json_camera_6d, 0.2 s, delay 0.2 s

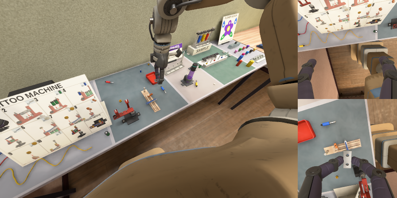R 46 -95 485, 0 59 81, 21 79 -58, 12, tips 0 -15 146, 0 14 146. L -377 71 183, 0 59 81, 92 -31 23, 126, tips 0 75 146, 0 -74 147. Base. Camera 1356, 0 -59 -81
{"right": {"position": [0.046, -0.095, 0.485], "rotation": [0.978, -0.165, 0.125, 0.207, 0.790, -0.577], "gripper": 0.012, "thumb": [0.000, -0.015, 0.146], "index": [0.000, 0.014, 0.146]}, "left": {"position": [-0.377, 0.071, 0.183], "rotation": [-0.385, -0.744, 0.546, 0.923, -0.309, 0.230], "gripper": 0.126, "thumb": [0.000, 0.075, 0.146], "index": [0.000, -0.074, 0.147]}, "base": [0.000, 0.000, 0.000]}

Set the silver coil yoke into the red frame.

{"right": {"position": [0.041, -0.092, 0.479], "rotation": [0.978, -0.170, 0.119, 0.207, 0.794, -0.572], "gripper": 0.000, "thumb": [0.000, -0.006, 0.142], "index": [0.000, 0.001, 0.141]}, "left": {"position": [-0.382, 0.077, 0.180], "rotation": [-0.385, -0.747, 0.542, 0.923, -0.314, 0.223], "gripper": 0.126, "thumb": [0.000, 0.075, 0.146], "index": [0.000, -0.074, 0.147]}, "base": [-0.061, 0.057, 0.190]}
